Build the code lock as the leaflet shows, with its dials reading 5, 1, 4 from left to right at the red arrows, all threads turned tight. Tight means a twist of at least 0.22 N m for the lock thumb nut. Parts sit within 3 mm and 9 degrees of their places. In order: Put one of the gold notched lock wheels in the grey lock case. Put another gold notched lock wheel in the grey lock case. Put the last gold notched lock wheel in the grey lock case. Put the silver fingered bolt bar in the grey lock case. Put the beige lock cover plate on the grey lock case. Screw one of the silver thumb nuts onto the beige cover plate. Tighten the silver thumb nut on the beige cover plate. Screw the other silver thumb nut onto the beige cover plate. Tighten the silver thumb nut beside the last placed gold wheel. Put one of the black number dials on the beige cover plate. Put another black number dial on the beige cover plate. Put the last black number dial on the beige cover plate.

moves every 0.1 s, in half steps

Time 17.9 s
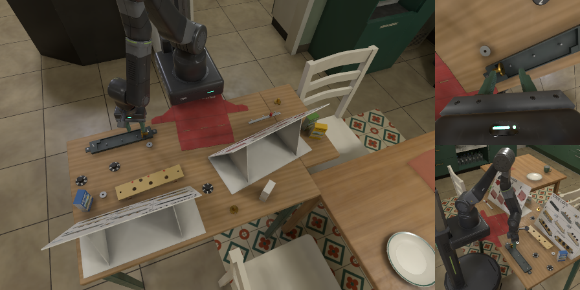C557 R420729413500600500400500497049e444582424

R509498503500588500500
R509498503500588500500
R509498503500588500500
R507498503500586500500
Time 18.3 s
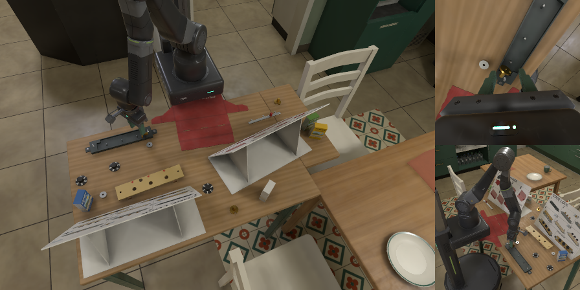C557 R422729413500600500419500559049e445582424

R507498503498580500500
R507498503498570500500
R506498501500552500500
R504498501500534500500
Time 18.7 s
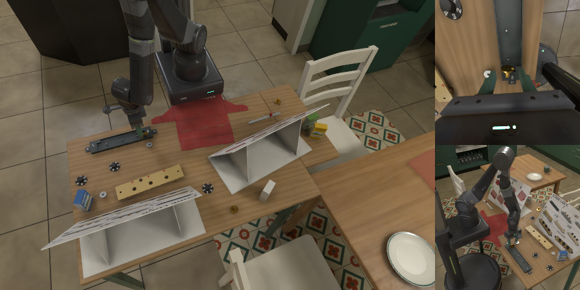C557 R423729413500600500466500594049e446581424

R502500502500518500500
R502500502
hold
R502498502
hold
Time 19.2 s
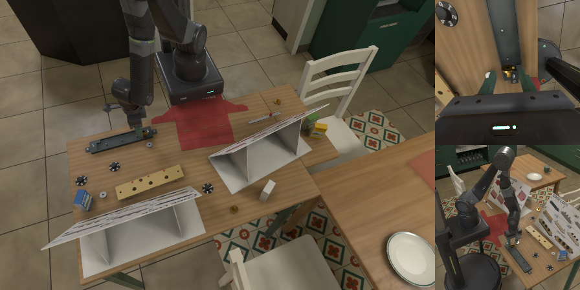C557 R423729413500600500473500596049e446581424

hold
R503498504
R505498503
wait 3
R505514503
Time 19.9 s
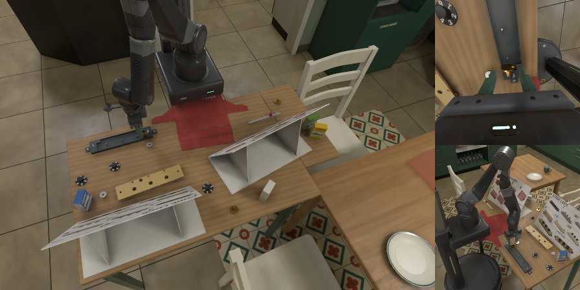C557 R424729413500600500473500596049e446581424

R509528504
R509536504
R505536503
R502530502
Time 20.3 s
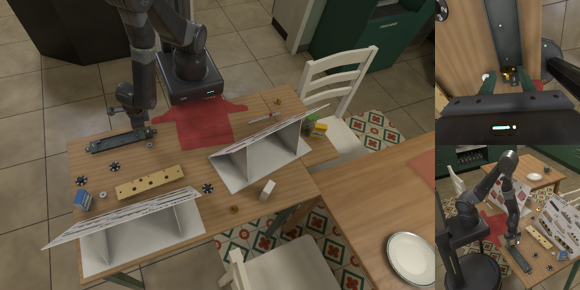C557 R425735414500600500473500596049e444587418

R502522502500500500496
hold
R500502502498500500496
hold
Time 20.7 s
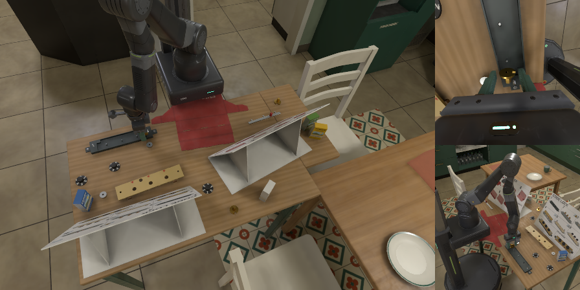C557 R425739414500600500473500596044e443590415

R500500502500500500496
hold
R502498502500500500496
hold
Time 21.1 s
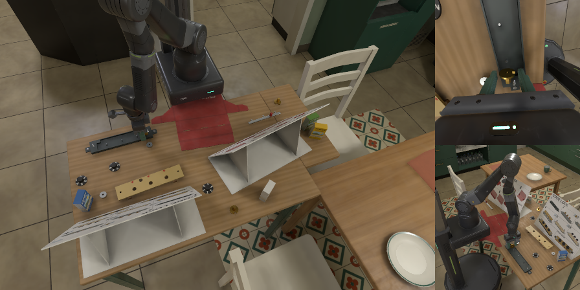C557 R425739414500600500473500596045e443590415

hold
R500500502500500500496
hold
R500500502500500500496
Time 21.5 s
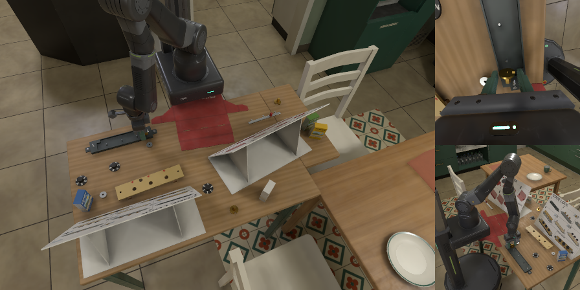C557 R425739414500600500473500596041e443590415

hold
hold
R502498500500500500496
hold
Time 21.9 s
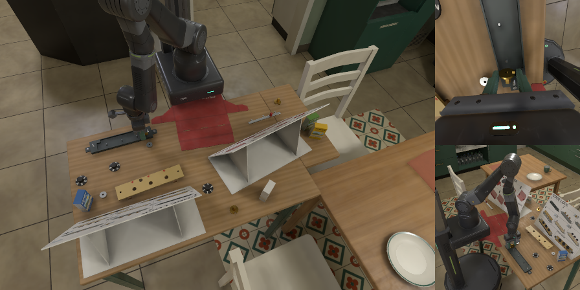C557 R425739414500600500473500596037e443590415

R502498502500500500496
hold
R500498502500500500496
hold
R500500502498500500496
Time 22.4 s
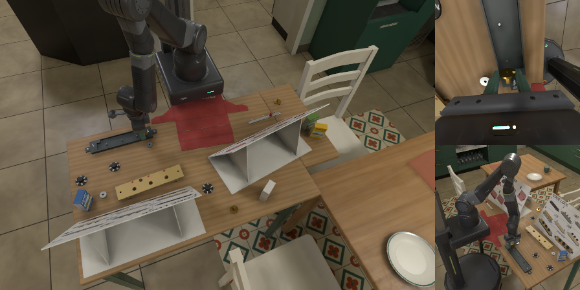C557 R425739414500600500473500596034e443590415

hold
R502498502500500500505
hold
R500496500
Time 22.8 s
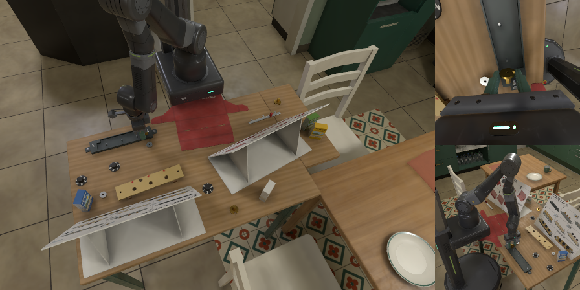C557 R425739414500600500473500596033e443589415

R502482502
R504468499502500498500
R513462492505500485500
R520466478509500470500
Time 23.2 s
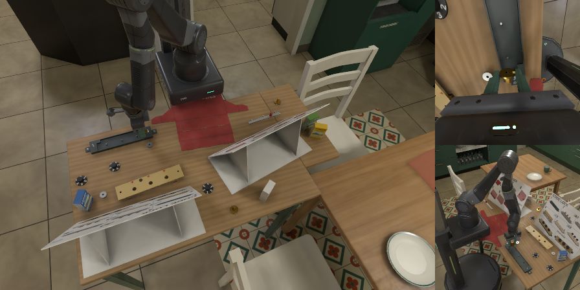C557 R425735414502600501473500596033e444585420

R525476467511500461500
R528490464511500457500
R530496464510500455500
R528498463512500455500
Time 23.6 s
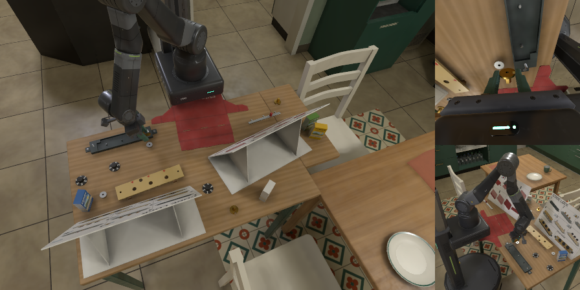C557 R430731407529595508473500596033e439588419

R526496463512500455500
R526496465512500455500
R526496465510500455500
R526496465510500455500
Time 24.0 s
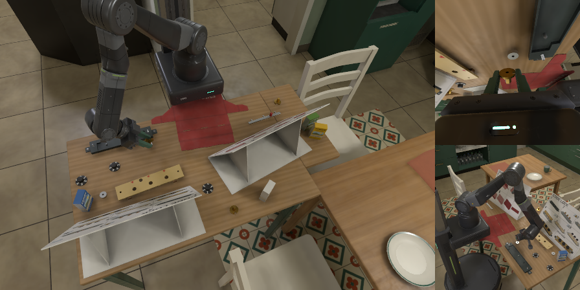C557 R437730398561577517473500596033e431599412

R524496465513500457500
R524498465513500457500
R522508466511500457500
R519522470509500462500
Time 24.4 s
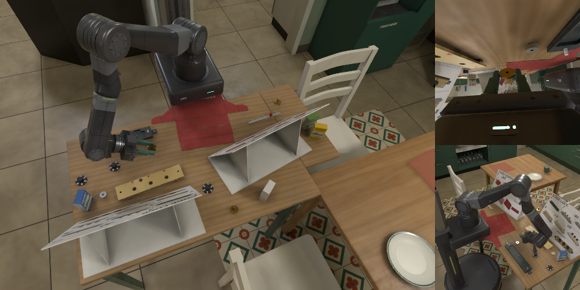C557 R441730391580556523473500596033e425615404

R513536481508502474500
R507544495
R502536502
R500522502
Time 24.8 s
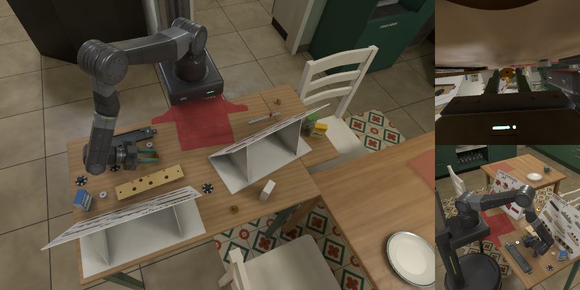C557 R443738387587542524473500596033e422628399

hold
hold
hold
R502500502500500500515
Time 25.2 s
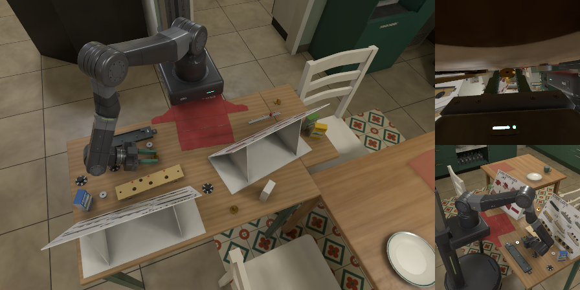C557 R443740387587543524473500596033e422629398

hold
hold
hold
hold
hold
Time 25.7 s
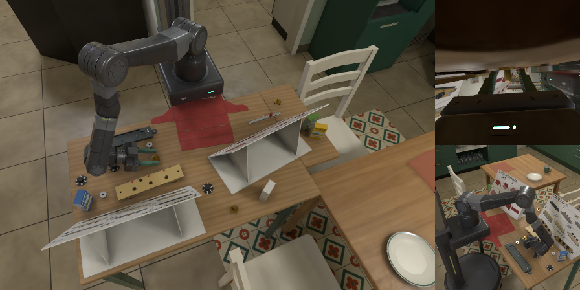C557 R443740387587542524473500596048e422629398

R498490502498500502500
R494476501497500507500
R494468501495500517500
R496470501491500532500
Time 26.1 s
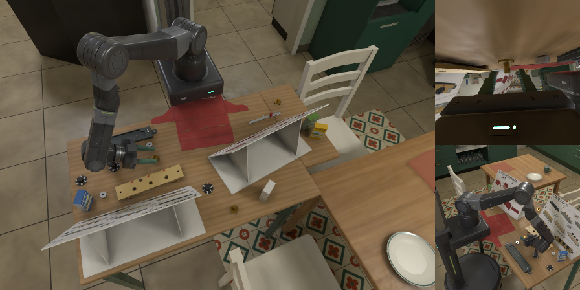C557 R442736387585548523473500596048e423623400

R500476500486496545500
R500482500483492552500
R500488502483486554500
R498494502482480550500
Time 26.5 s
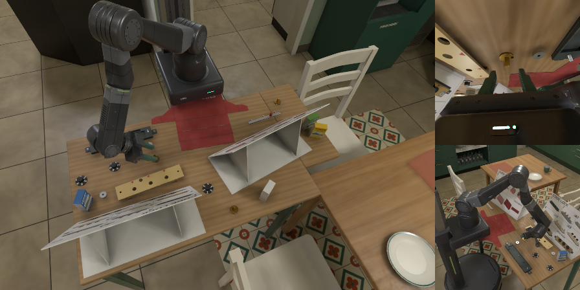C557 R442732387557580520466500594048e436604405

R496496503480474546496
R496498503479468544500
R498500500477466543496
R498502500476464539500
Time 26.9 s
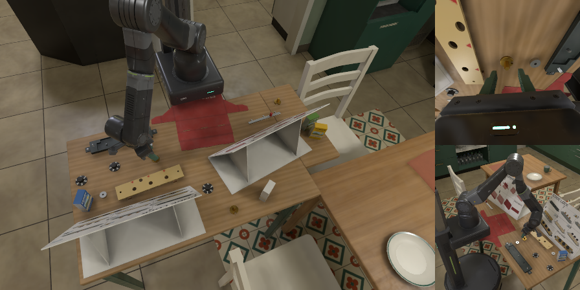C557 R441732387528594517448500585045e450593409

R498500500476464535496
R498500500475466531500
R500500498478472524496
R500500500484480515500
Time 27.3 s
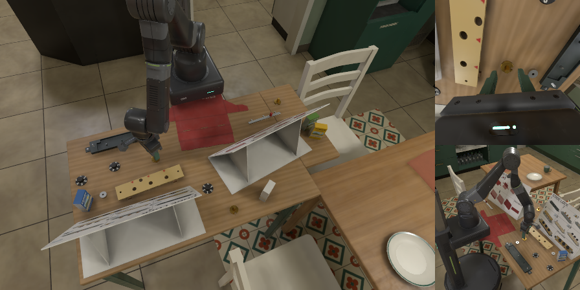C557 R440733386502600503427500569040e460588412

R500500500491488508500
R500498502496494503496
R502498502
R502498502500500500496
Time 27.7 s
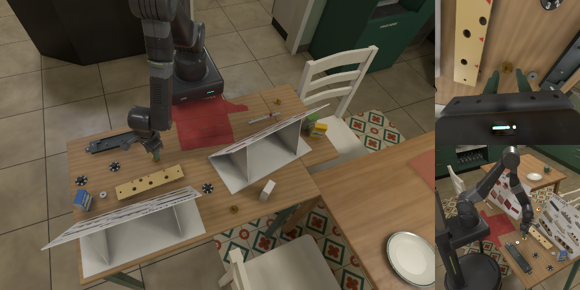C557 R440733386500600500425500566036e461588412

hold
R501498504500502500496
hold
hold
hold
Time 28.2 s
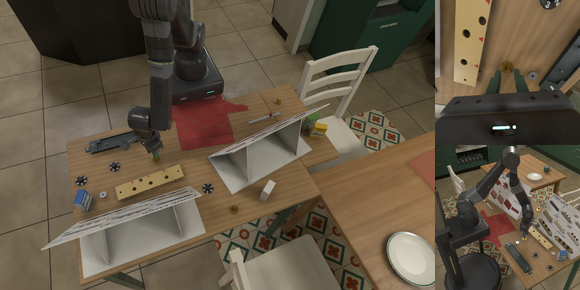C557 R440733386500600500425500566028e461588412

R502502502500494500500
R505508503500488500500
R505520505500486500497
R503532506498488500500
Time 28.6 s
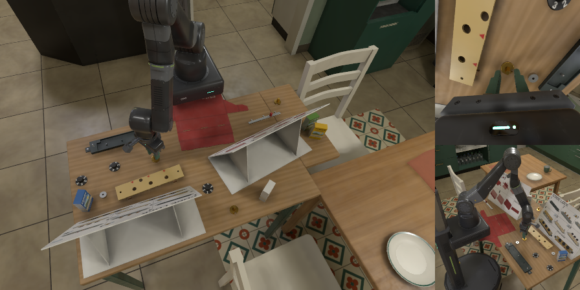C557 R441736386500600500420500560028e461589410

R503534504
R502526502500498500497
R500514502
hold
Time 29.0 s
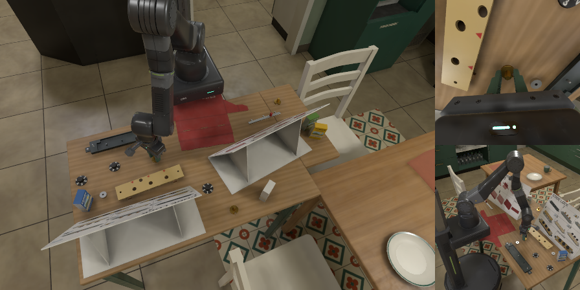C557 R441741386500600500419500559025e461594406

R501498504
R503498504500500500475
hold
R500498502
hold
R500496502
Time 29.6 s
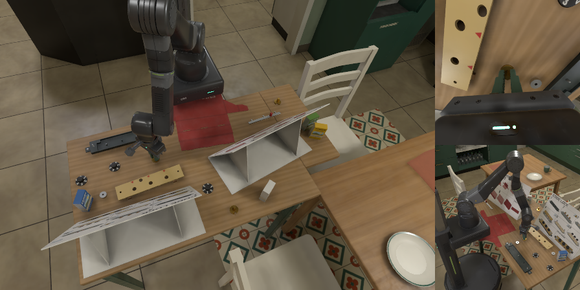C557 R441741386500600500419500559012e461594406

R500488502
R500476502
R500464502
R502456502
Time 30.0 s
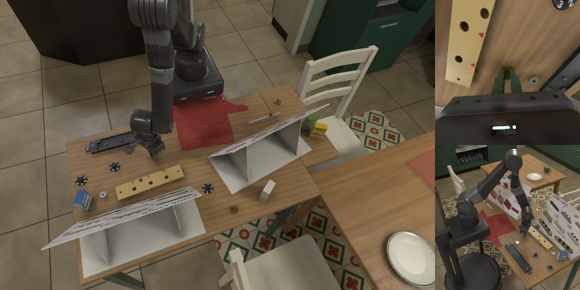C557 R441736386500600500419500559011e461590409

R502462502
R500472502
R500486502
hold
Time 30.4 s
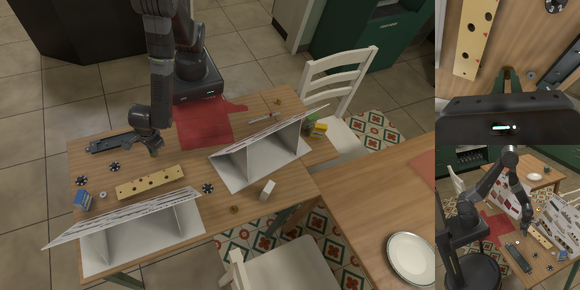C557 R441731386500600500419500559011e462586414

hold
R490496514498500502500
R475494531
R458490550498502500500
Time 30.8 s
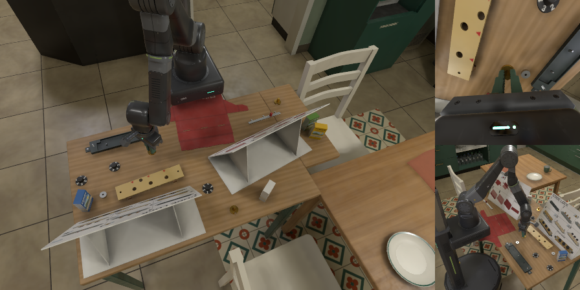C557 R438730390500600500419500559011e460585415

R445488565500504500500
R434488577500506500500
R431490579
R436504574500504502500
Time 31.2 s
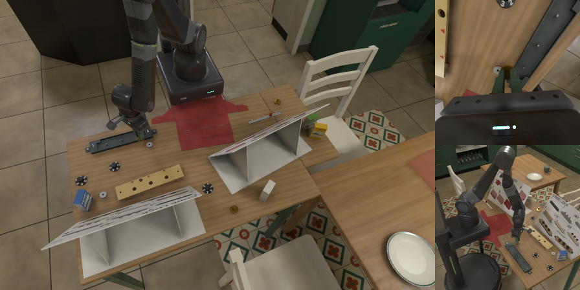C557 R424728406500600499421501561011e449582422

R448520562
R470530536
R490530514
R501518504
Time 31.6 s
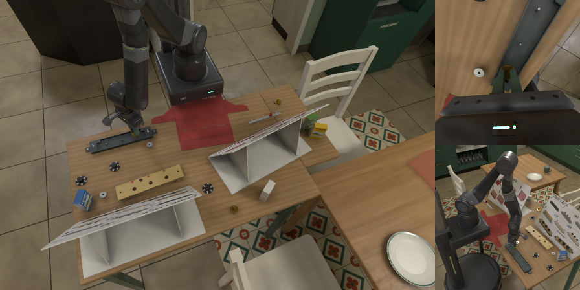C557 R418734413500600500422500562011e441586421

hold
hold
R502504500500502500500
R502510500
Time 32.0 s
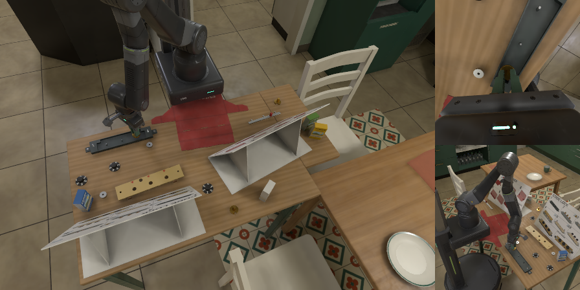C557 R418735412499600500422500563011e441587420

R502512500
R500512502
R500514502
R500516502
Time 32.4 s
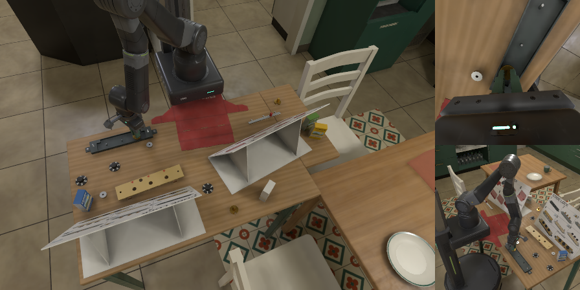C557 R418738412499600500422500563011e439589418

R502512502
hold
hold
R502502502500500500513
hold
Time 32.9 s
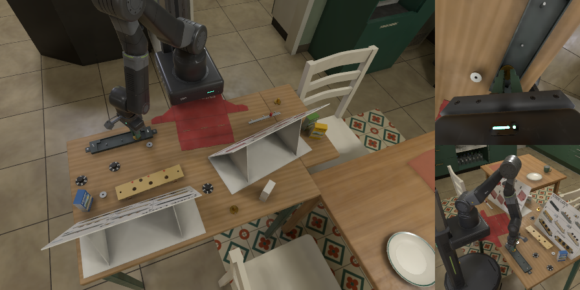C557 R418739413499600500422500563011e439590417

hold
hold
R500498500
hold
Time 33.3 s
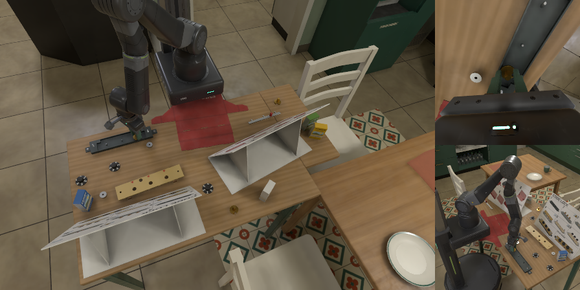C557 R418740412499600500422500563025e439591416

hold
hold
R502480502
R505460503
R522444510500492500500
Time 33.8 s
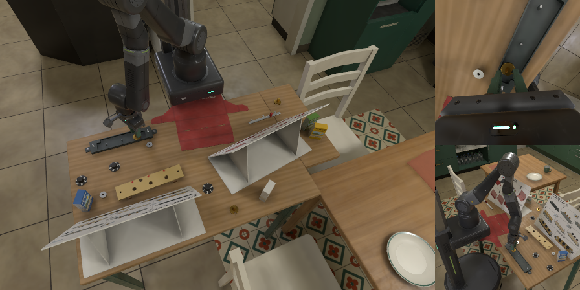C557 R419734413499600500422500562025e440587419

R544440519500480500500
R574456529500468500500
R597478531500458500500
R605490506500448500500
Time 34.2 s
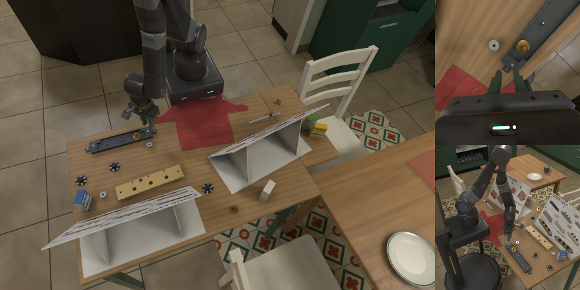C557 R435726418499600500408499540025e453578426

R603492475500442500500
R605492463500444498500
R610492466500450498500
R611494474500456500500
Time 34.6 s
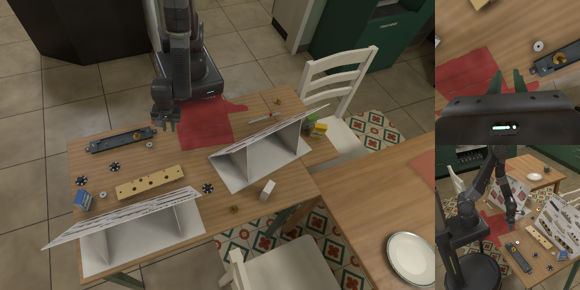C557 R458725410499600499400499501025e472576425

R613494484500458500500
R614496492500462498500
R614496500500466498500
R613496508500468498500
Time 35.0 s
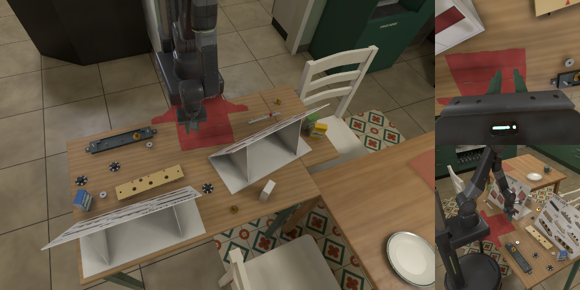C557 R482724409499600499403499474025e491576429

R613496516500468498500
R610496527500470498500
R610496535502470498500
R605498542502470498500
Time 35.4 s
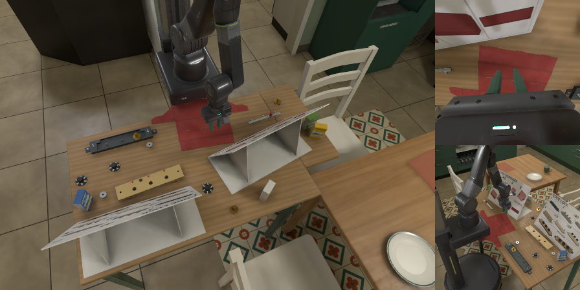C557 R502723414499600499411499455025e507575437

R602500549500470500500
R596502560500468500500
R593506567502466498500
R586508574502466498500
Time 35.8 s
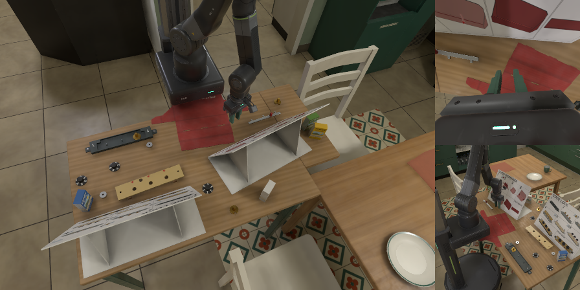C557 R523724426499600499424499435025e521576449

R581510579502464498500
R572510587502460498500
R567512590502456500500
R560512595502452500500
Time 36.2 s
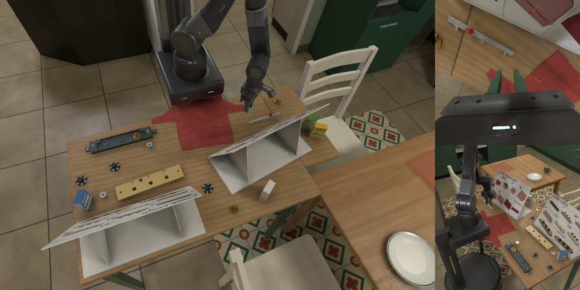C557 R539726444499600499446499416025e532577464

R558514595502448498500
R568514583502446498500
R581514565502446500500
R594514550502450500500
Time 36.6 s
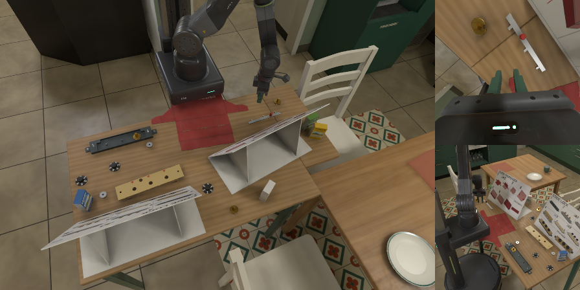C557 R556729462499600499487499401025e540581479

R601514541502452500500
R598514535500456500500
R587516531500462500500
R563512523502472498500
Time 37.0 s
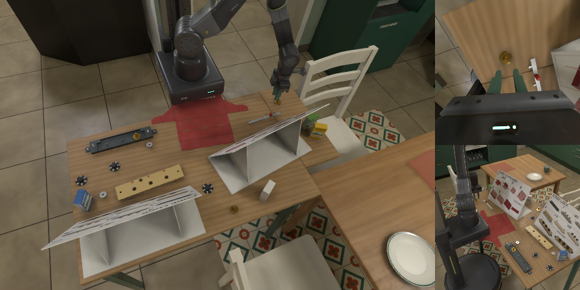C557 R575732469499600499515499401025e547587486

R541508515502482498500
R519502507500490500500
hold
R498500500
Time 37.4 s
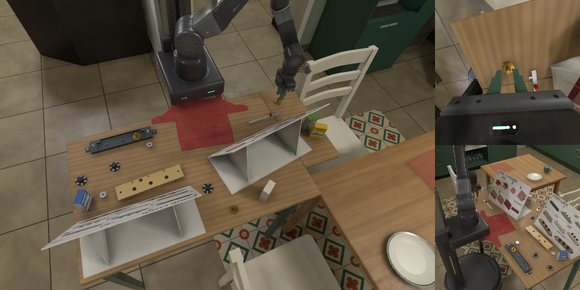C557 R580733471499600499524500403025e550589487

hold
hold
hold
R496498499
R495500497
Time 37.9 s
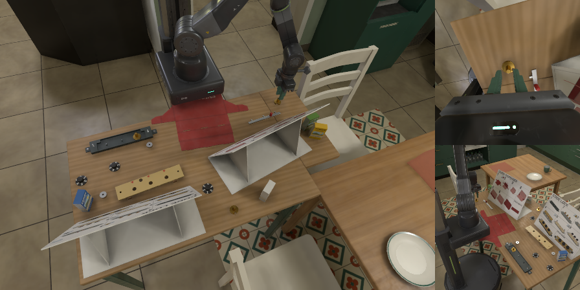C557 R580733471499600499524500403025e550589487

hold
R498500498
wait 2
R498514498
R498528498
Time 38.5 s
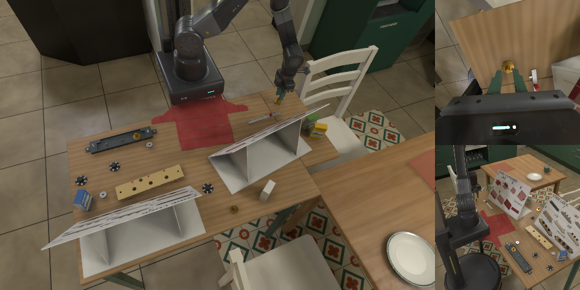C557 R580735471499600499524500403025e550590487

R500532498500498500500
R500526498
R498514498
R496504501
